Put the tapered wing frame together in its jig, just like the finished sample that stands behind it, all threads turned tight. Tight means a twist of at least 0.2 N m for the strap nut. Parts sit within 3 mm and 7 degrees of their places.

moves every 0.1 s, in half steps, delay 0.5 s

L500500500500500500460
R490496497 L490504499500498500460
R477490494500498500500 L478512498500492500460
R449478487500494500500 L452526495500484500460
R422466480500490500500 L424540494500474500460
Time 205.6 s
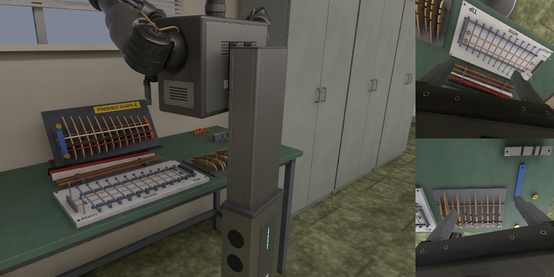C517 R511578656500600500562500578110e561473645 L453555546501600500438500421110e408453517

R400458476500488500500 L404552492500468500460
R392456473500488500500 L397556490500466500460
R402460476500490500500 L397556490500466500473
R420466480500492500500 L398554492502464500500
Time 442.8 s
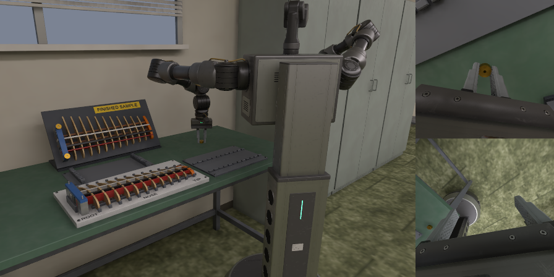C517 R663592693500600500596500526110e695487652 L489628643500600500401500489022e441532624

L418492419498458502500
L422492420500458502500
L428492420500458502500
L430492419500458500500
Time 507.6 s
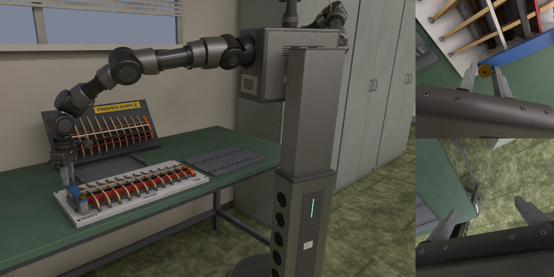C517 R622567710500600500585500552110e665463679 L372621505500600500509500400031e429518516

hold
hold
hold
hold
L500500500500524500500
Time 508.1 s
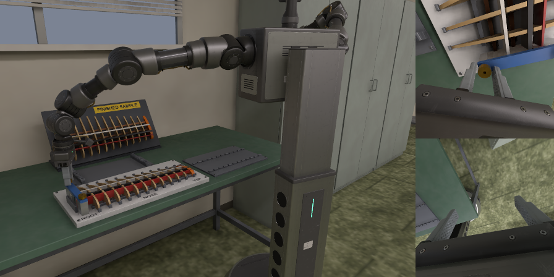C517 R622567710500600500585500552110e665463679 L372621505500600500522500402031e429518516

L500500500500566500500
L500500500500598500500
L500500500500612500500
L500500500500614500500
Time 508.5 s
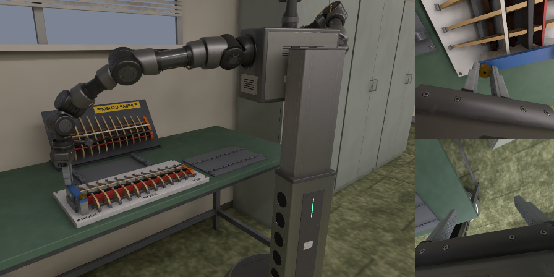C517 R622567710500600500585500552110e665463679 L372621505500600500522500402022e429518516

L500500500500612498500
L500500500500614498500
L500500500500614498500
L500500500502612500500
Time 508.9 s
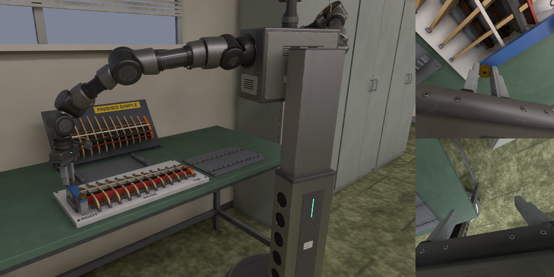C517 R622567710500600500585500552110e665463679 L372621505500600500475500403022e429518516

L502498500502612498500
L502498502500612498500
L502498502500614498500
L502498502500614498500
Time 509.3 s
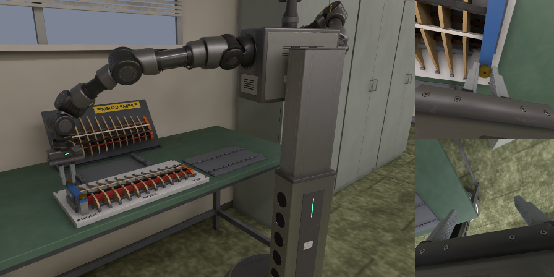C517 R622567710500600500585500552110e665463679 L372621505500600500414500449022e429518516

L502498500500614498500
L502498500500612498500
L502498500500614498500
L502498500500612498500
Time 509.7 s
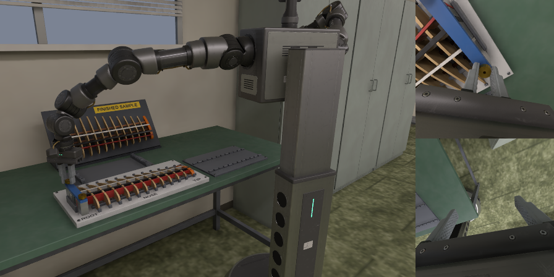C517 R622567710500600500585500552110e665463679 L372621505500600500403500524022e429518516

L502498500500612498500
L502498500500614500500
L502498500500614500500
L502498500500612498500
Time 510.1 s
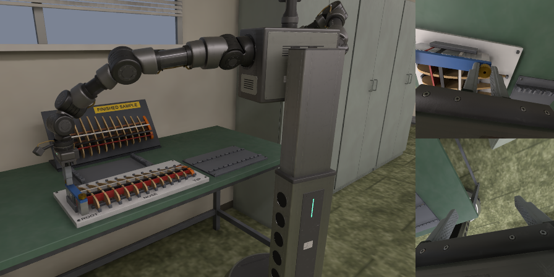C517 R622567710500600500585500552110e665463679 L372621505500600500449500586022e429518516

L502498500500614498500
L502498500500612498500
L502498500500612500500
L502498498500614498500
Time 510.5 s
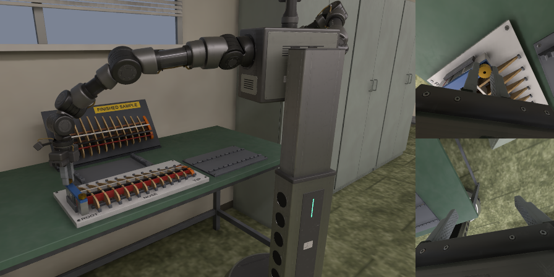C517 R622567710500600500585500552110e665463679 L372621505500600500524500597022e429518516

L502498498500614498500
L502498498500612498500
L500498498500614498500
L500498498500590498500
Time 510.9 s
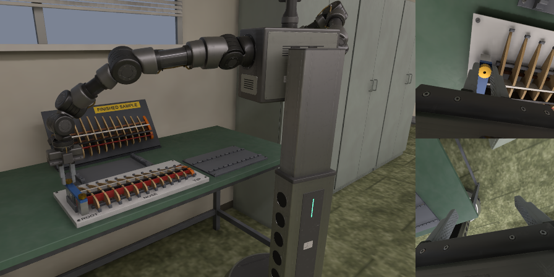C517 R622567710500600500585500552110e665463679 L372621506500600500585500552022e429517516

L500498498500550498500
hold
hold
hold
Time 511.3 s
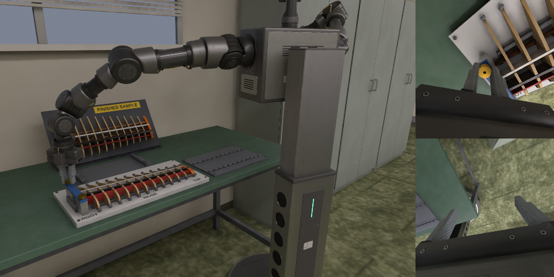C517 R622567710500600500585500552110e665463679 L372621506499600500597501478022e429517516

L500498498500498500510
L500498498500498500509
hold
hold
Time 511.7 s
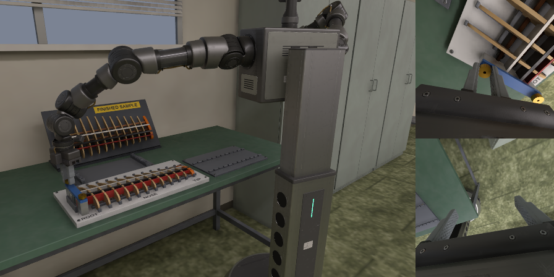C517 R622567710500600500585500552110e665463679 L372621506500600500585500448022e429517516

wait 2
L500500502500476500500
L500500500500436500500
L500500500500402500500
L502500500500388500500
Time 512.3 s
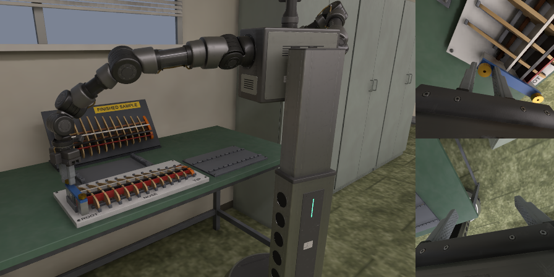C517 R622567710500600500585500552110e665463679 L372621505500600500586500448031e429517516

L502500500498386500500
L500498500498386500500
L498498500500388502500
L500500500500386502500
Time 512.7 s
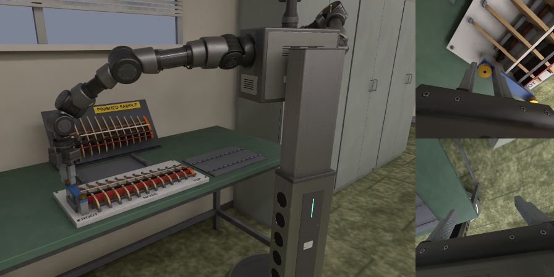C517 R622567710500600500585500552110e665463679 L372621505500600500594500465031e429517516

L500500500500386502500
L502500500500386500500
L500500498500386500500
L500500500500386500500
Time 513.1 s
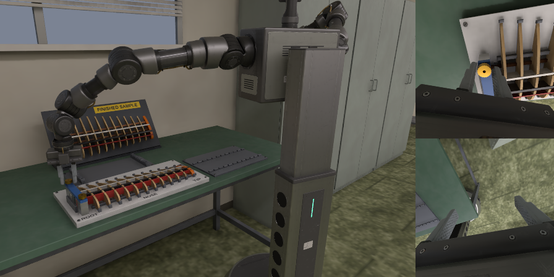C517 R622567710500600500585500552110e665463679 L372621505500600500591500541031e429518516

L500500500498386500500
L502500500498386500500
L502500500500386500500
L500500500500386502500
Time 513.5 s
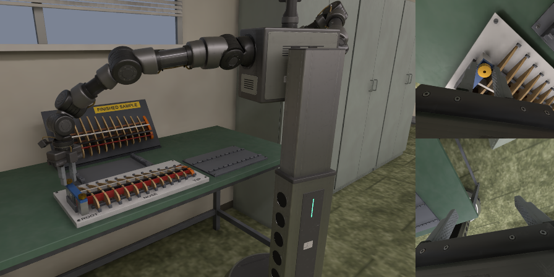C517 R622567710500600500585500552110e665463679 L372621505500600500536500593031e429518515

L500498500500386502500
L500498500500386500500
L500500500500386500500
L500500500500386500500
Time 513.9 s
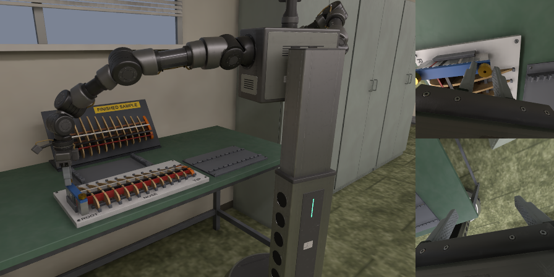C517 R622567710500600500585500552110e665463679 L372621505500600500459500591031e429519516

L502500500498386500500
L502500500500384500500e498496500
L502500500500386500500
L500498500500388500500
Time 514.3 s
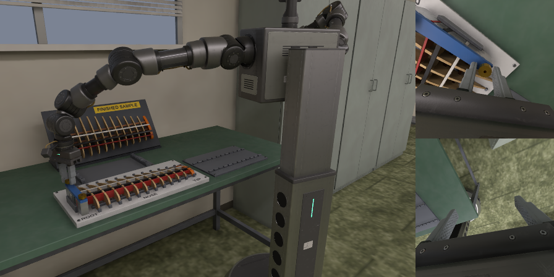C517 R622567710500600500585500552110e665463679 L372621505500600500407500536031e429519515

L500500500500388500500
L500500500500386500500
L502500500498386500500
L502500500498386500500
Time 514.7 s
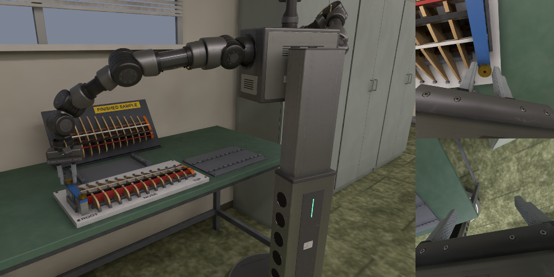C517 R622567710500600500585500552110e665463679 L372621505500600500409500459031e429519516

L500500500500410502500
L500498498500450502500
hold
hold
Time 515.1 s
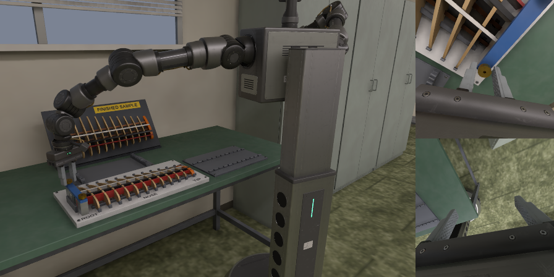C517 R622567710500600500585500552110e665463679 L372621505500600500464500407031e429520516

L500500500500502500469
hold
hold
hold
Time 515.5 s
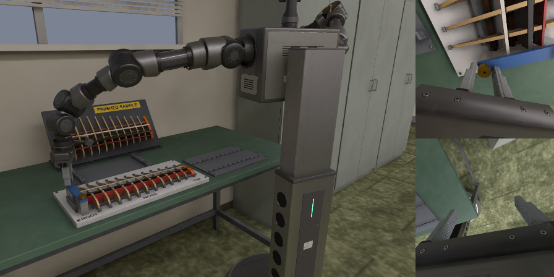C517 R622567710500600500585500552110e665463679 L372621505500600500524500403031e429520515

hold
hold
L500500500500522500500
L500500500500564500500
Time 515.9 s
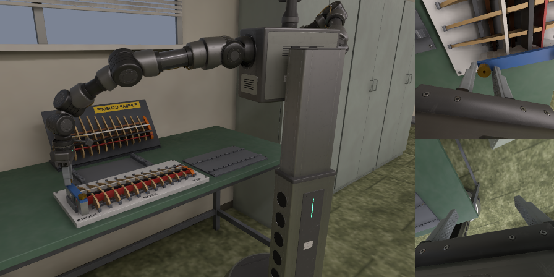C517 R622567710500600500585500552110e665463679 L372621505500600500524500403031e429520515

L500500500500598498500
L500500500500610498500
L500500500500612500500
L500500500500614500500
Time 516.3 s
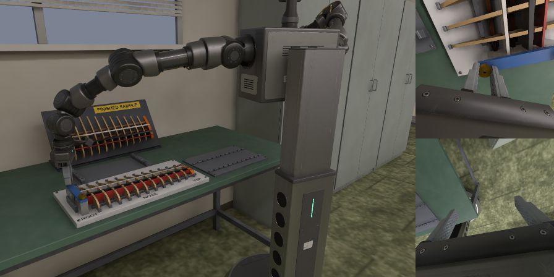C517 R622567710500600500585500552110e665463679 L372621506500600500523500403022e429520515

L500500500500612500500
L500500500500614498500
L502500500500612498500
L502500500502612498500
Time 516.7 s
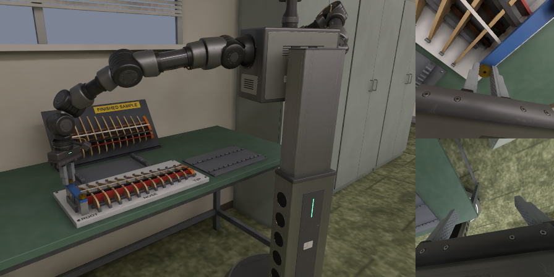C517 R622567710500600500585500552110e665463679 L372621505500600500459500409022e429520516

L502500500502614498500
L502500500500614498500
L502500500500612498500
L502500500500612498500
